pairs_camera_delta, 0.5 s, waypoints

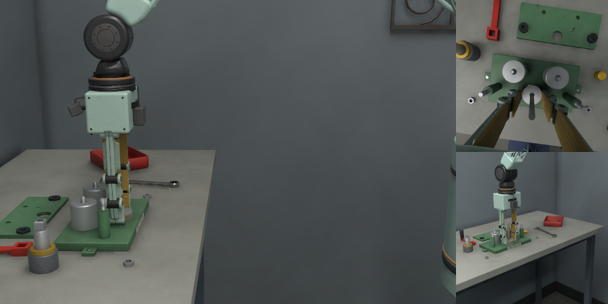R -222 110 1168, 1 97 25, 1 -25 97, 52. Base. Camera 440, 0 -97 -25

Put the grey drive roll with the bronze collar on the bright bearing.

position x=+0 y=+1 z=+0 rotation rx=+0.0 ry=+0.3 rz=+0.5 grip=+16 | base forward=+0 left=+0 turn_left=+0.0
